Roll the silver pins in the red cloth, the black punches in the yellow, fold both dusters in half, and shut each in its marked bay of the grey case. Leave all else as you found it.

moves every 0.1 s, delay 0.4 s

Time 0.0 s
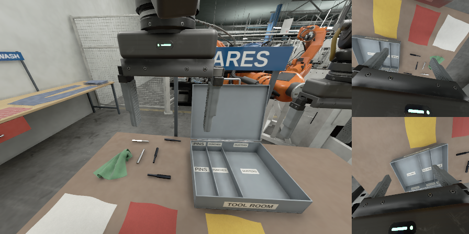C528 R581546306500600500401500513110e608480247 L498529293500600500401500513110e436469262 E508528

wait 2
Re503499501 Le498498504
R500501500e505497502 L500501500e497495508
Re507495503 Le495493511
Re508494504 Le495492513
Re509492505 Le494490515
Re510491505 Le494488516
Re511490506 Le494487517
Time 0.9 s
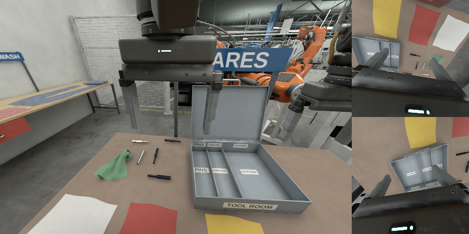C528 R581548306500600500401500513110e610481248 L498532293500600500401500513110e435470265 E508528

Re511489507 Le495486518
Re511488507 Le496486518
Re510488507 Le496485517
Re509488508 Le497486516
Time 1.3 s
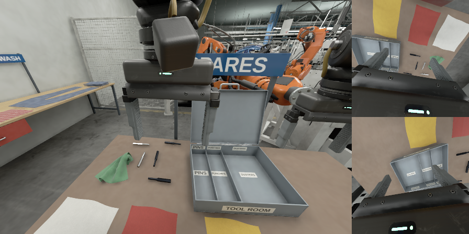C528 R581555306500600500401500513110e614484250 L498538293500600500401500513110e433472271 E508528

Re509488508 Le499486516
Re508488508 Le500485515
Re507488508 Le500486514
Re506489508 Le501487513
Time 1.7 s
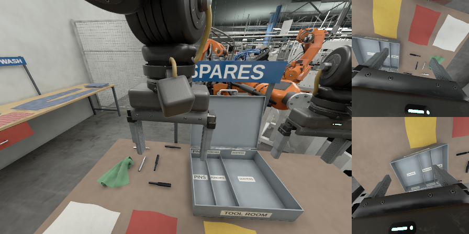C528 R581564306500600500401500513110e617488253 L498547293500600500401500513110e431475278 E508528

R500499500e505490506 Le501489511
Re504492505 Le501491508
Re503494504 L499499500e501493506
Le501494504
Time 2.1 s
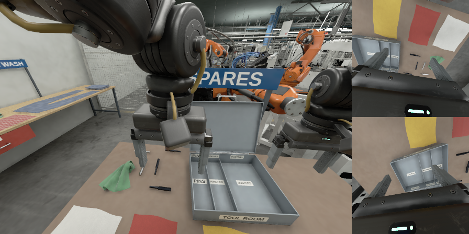C528 R581573306500600500401500513110e620492257 L498556293500600500401500513110e432478284 E508528

L500499500
hold
hold
hold
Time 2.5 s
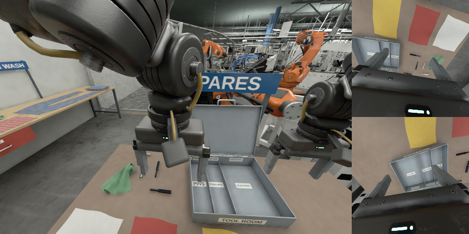C528 R581578306500600500401500513110e622494259 L498561293500600500401500513110e432479287 E508528

B500500499
B501500491
B503500478
B504500463
R502500500 B505500451
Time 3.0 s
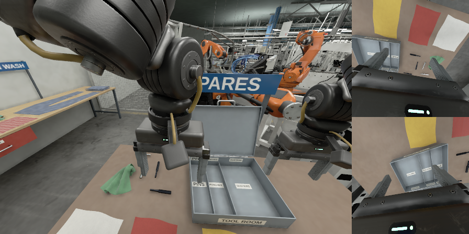C528 R581578306500600500401500513110e622494259 L498561293500600500401500513110e432479287 E508528

R503500499 B507500440
L502499499 B508500432
B508499427
R500500499 B508499426
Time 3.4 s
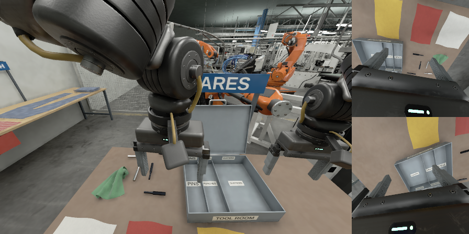C528 R581578306500600500401500513110e622494259 L498561293500600500401500513110e432479287 E508528

B508499429
B508499434
B507500442
B505500452
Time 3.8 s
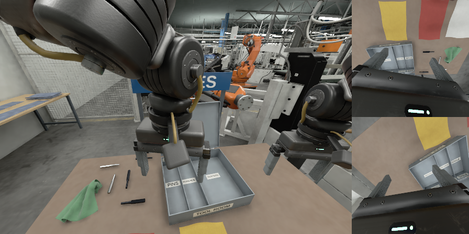C528 R581578306500600500401500513110e622494258 L498561293500600500401500513110e432479287 E508528

B504500464
R498499500 B502500479
hold
L498500500
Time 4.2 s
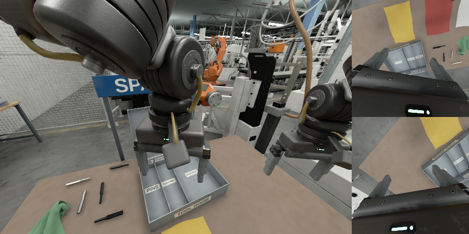C528 R581578306500600500401500513110e622494258 L498561293500600500401500513110e432479287 E508528

R498499500
hold
hold
hold
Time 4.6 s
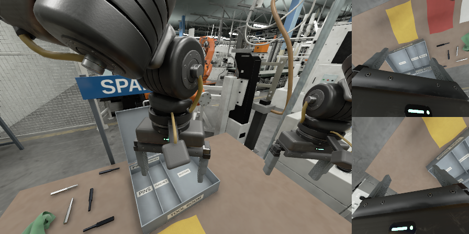C528 R581578306500600500401500513110e622494259 L498561293500600500401500513110e432479287 E508528

E505505
E527527
E558558
E589590
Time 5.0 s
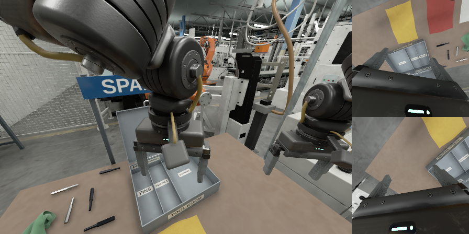C528 R581578306500600500401500513110e622494259 L498561293500600500401500513110e432479287 E508528

E607608
E605605
E583582
hold
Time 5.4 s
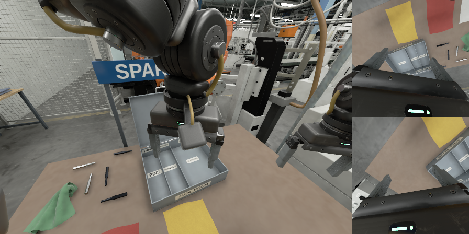C539 R595573290500600500405500532110e626490236 L511557293500600500405500532110e445475300 E519539

hold
hold
hold
hold
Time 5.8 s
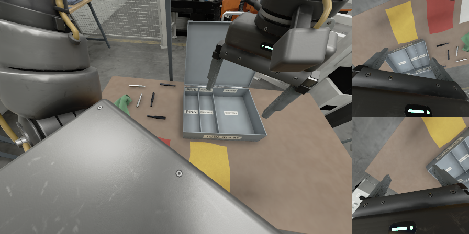C561 R611565255500600500424500565110e620482193 L535549289500600500424500565110e476467320 E541560

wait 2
L489510515500493500496
L478520530500486500492
L473525539500483500500
L472525539500483500489
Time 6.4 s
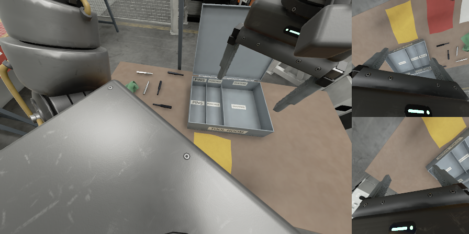C562 R612565252500600500426500567110e619481190 L537548288500600500426500567110e479467321 E542562

L473525538500484500500e475515528
L474525536500484500496e474515526
L474524535501484500500e475517524
L473524536501483500496e474519524
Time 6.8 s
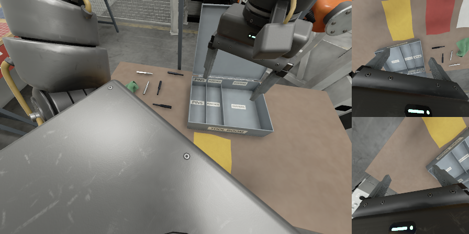C562 R612565252500600500426500567110e619481190 L528556300500600500415500552098e471472333 E542562

L473525537500483500500e473521523
L474524537500483500496
L474524537501483500500
L474525537501483500497
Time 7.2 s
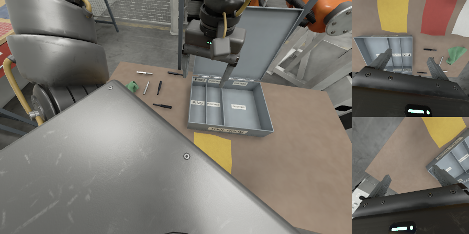C562 R612565252500600500426500567110e619481190 L517567316500600500405500530090e459480345 E542562

L474524536500484500500e472525515
L474524537500484501496
L474524537501484500500
L474524537501483500496
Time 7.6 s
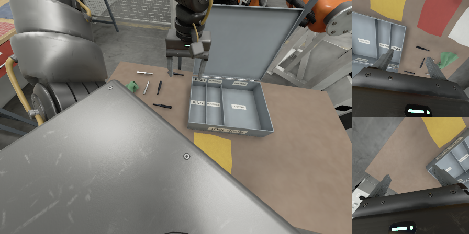C562 R612565252500600500426500567110e619481190 L506577331501600500400501506083e448490354 E542562

L473525537501483500500
L474524537501483500496e474526506
L474524537501483500500e476524503
L475524537501483500496
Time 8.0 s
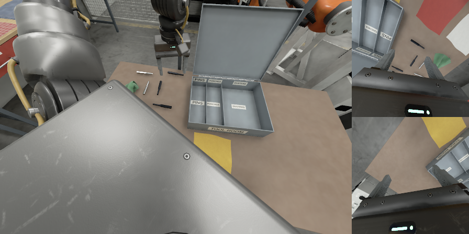C562 R612565252500600500426500567110e619481190 L495588347500600499402500482075e435502360 E542562

L474524537501483500500
L474524538501483500496
L474524538501484500500
L474524538501484501496
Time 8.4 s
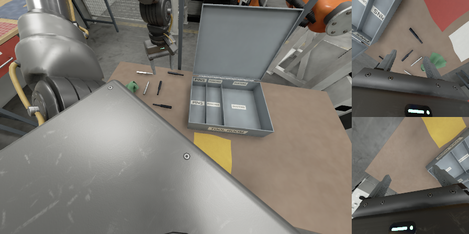C562 R612565252500600500426500567110e619481190 L484599362500600499409500458067e424514362 E542562

L474524538501483500500
L475524538501483500496
L475524538501483500500
L475524539501483500496e498518503
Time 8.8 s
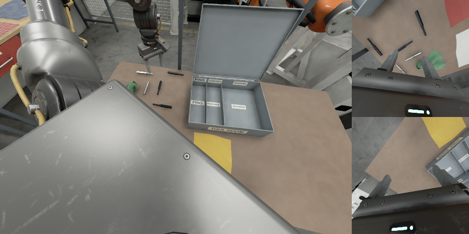C562 R612565252500600500426500567110e619481190 L473609378500600499422500437059e416524362 E542562

L475523538501484500500e500520504
L475523538501484500496e503520505
L475523538501483500500
L475524538501483500497
